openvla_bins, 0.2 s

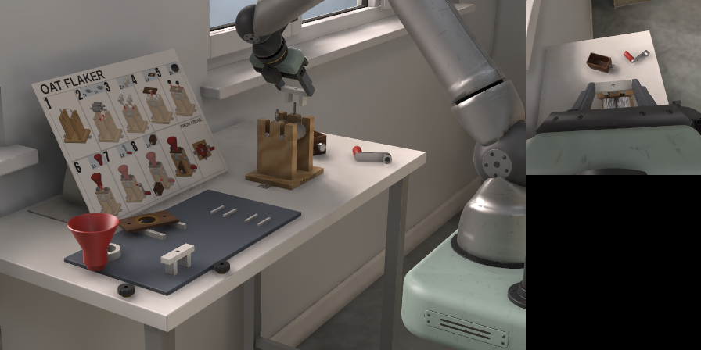R 69 -192 1907, 38 48 79, 82 23 -53, 67. Camera 647, 1 -94 -33

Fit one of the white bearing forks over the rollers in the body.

127 135 131 126 124 122 142
